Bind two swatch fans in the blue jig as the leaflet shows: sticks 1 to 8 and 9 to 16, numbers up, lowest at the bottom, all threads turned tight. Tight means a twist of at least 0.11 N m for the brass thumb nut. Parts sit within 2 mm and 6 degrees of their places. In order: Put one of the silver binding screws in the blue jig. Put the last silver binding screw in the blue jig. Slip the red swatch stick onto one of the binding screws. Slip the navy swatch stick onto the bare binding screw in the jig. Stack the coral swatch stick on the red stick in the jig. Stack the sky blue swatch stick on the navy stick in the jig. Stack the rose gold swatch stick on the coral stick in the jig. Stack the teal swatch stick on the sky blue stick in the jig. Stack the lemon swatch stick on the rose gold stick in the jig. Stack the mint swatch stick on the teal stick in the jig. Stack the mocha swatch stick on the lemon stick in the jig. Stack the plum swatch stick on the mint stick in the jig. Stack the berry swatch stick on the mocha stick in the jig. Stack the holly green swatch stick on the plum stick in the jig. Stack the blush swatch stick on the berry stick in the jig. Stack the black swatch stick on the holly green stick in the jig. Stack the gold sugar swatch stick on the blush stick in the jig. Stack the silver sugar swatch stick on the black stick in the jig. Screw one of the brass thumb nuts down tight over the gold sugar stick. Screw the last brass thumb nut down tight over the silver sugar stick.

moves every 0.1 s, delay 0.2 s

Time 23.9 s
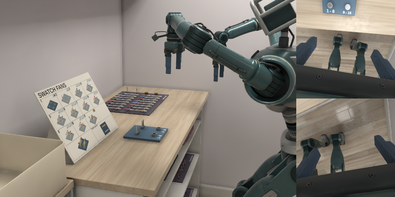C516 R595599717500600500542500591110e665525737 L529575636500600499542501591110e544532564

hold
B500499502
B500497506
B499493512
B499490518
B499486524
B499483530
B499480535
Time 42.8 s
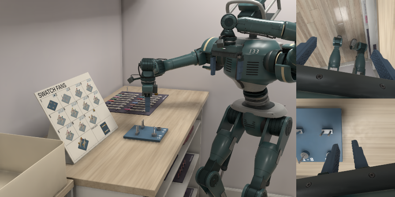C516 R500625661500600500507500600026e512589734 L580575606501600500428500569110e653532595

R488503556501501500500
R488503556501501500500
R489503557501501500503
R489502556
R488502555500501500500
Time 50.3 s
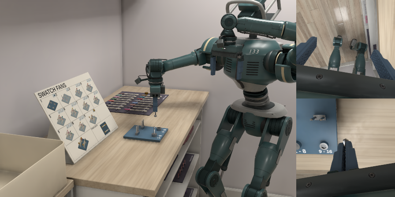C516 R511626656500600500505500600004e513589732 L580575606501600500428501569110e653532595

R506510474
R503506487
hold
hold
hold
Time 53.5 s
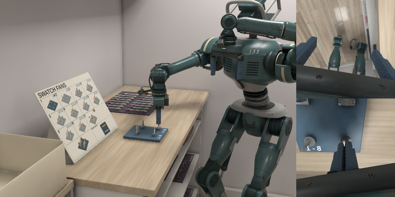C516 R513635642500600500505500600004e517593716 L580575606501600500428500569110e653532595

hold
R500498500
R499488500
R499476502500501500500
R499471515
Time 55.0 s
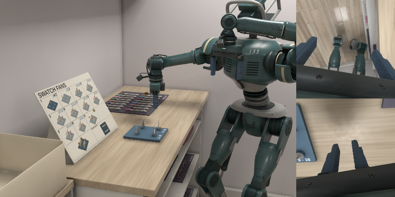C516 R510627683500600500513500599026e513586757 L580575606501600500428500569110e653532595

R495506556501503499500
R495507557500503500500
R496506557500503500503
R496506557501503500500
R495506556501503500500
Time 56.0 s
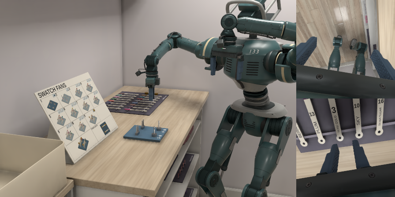C516 R506634741500600500524500597029e543557803 L580575606501600500428500569110e653532595

R496505551500503500500
R497504540500502500500
R498503528
R499502514501501500500
hold
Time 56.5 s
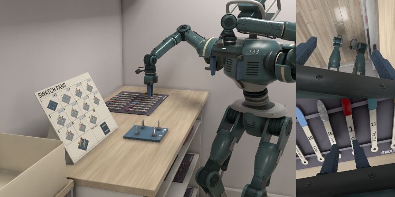C516 R504637768500600500529501596029e557548808 L580575606501600500428500569110e653532595

hold
hold
R500500500
R500501500500500500496
R499507499
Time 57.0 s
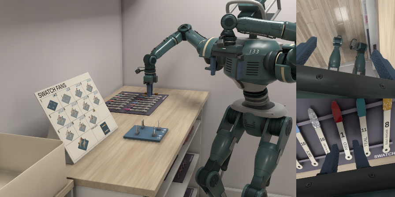C516 R504638772500600500530500595029e558547809 L580575606501600500428500569110e653532595

R499513498500499500500
R499515498
R499512500
R499507500
hold
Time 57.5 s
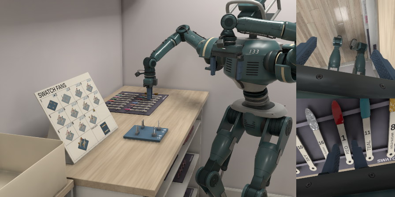C516 R503643771500600500529500596025e556548808 L580575606501600500428500569110e653532595

hold
R501500500500500500476
hold
hold
hold
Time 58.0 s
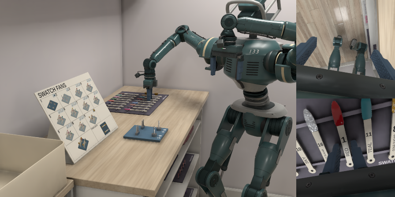C516 R503644771500600500529500596018e555549808 L580575606501600500428500569110e653532595

hold
hold
R499488497e505501503
R499477492
R499478475
R499487457
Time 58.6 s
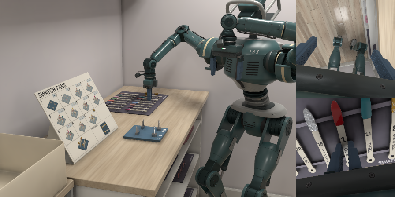C516 R503642771500600500529500596011e556549808 L580575606501600500428501569110e653532595

R498494446500500499500
R498496443
R498496443
R499496443
R498496443
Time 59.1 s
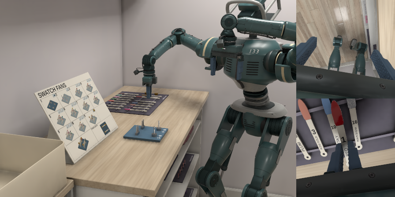C516 R502635750500600501529499596011e546554804 L580575606501600500428501569110e653532595

R498496444
R498496444
R498497444
R498497443
R498497444
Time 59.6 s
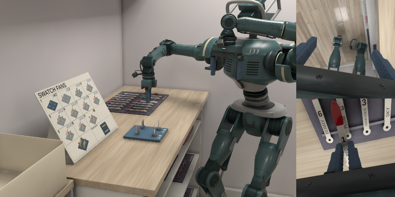C516 R501633720500600501529499596011e528571790 L580575606501600500428501569110e653532595

R499497444e479523451
R499498444e482516448
R498498444e486513446
R498497445
R498497444
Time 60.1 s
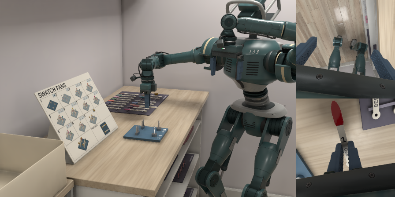C516 R501631694500600501529499596011e515585764 L580575606501600500428501569110e653532595

R498498444499500501500
R498498444
R498498444
R498498444
R498499445
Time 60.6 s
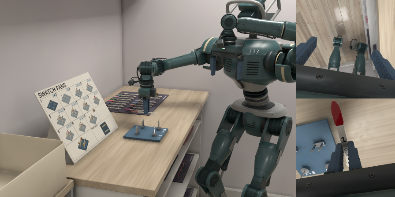C516 R500630662501600501529499596011e512589734 L580575606501600500428501569110e653532595

R497501446
R497503450
R498504461
R498503472499500502500
R498502486
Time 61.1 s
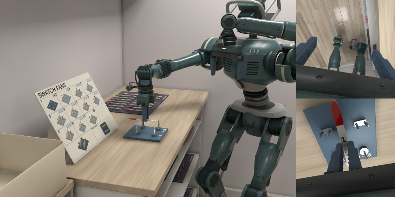C516 R499629633501600501529499596011e520585704 L580575606501600500428501569110e653532595

hold
hold
hold
hold
hold
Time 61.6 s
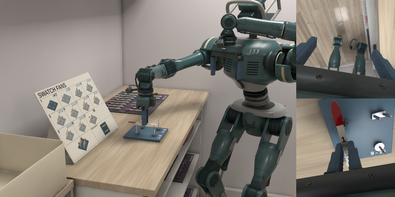C516 R498630626500600500529500596011e525583696 L580575606501600500428501569110e653532595

R499503500
R499505500
R500506499
R500506500
R500506500
R500506500
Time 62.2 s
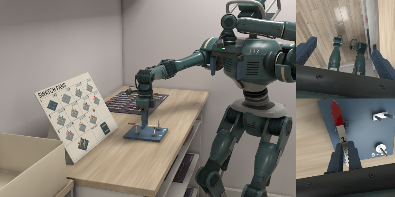C516 R498632626500600500529500596011e525584696 L580575606501600500428500569110e653532595

R500506500
R500506500
R500506500
R500506500
R500506500
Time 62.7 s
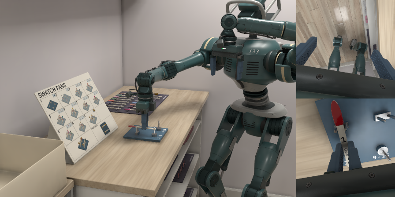C516 R498635626500600500529500596011e525585696 L580575606501600500428500569110e653532595

R500506500
R500506500
R500506501
R500506501
R500505500
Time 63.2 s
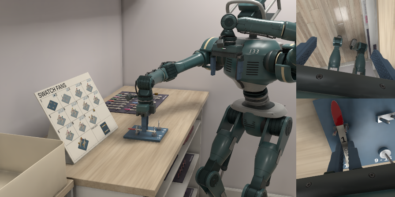C516 R498639626500600500530500596011e526587696 L580575606501600500428500569110e653532595

R500499500
hold
hold
hold
hold
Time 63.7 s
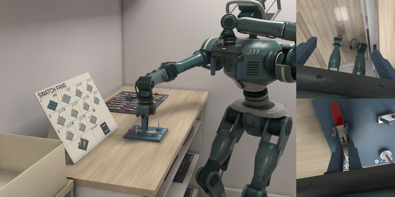C516 R498639626500600500529500596011e526587696 L580575606501600500428500569110e653532595

hold
hold
R500502500
R500504500
R500504500
R500502500500500500513
R500500500
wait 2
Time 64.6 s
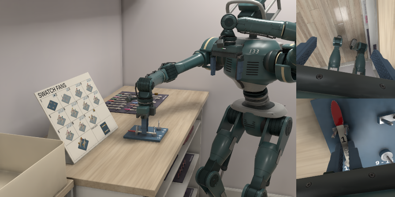C516 R498640626500600500530500596012e526588696 L580575606501600500428500569110e653532595

hold
hold
R500487500
R499475504
R494472518
R489479534
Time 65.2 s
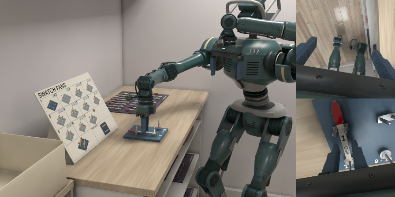C516 R498637626500600500529501596024e526587696 L580575606501600500428500569110e653532595

R485490546
R484499551
R483505553e483505551
R483505554
R483504554
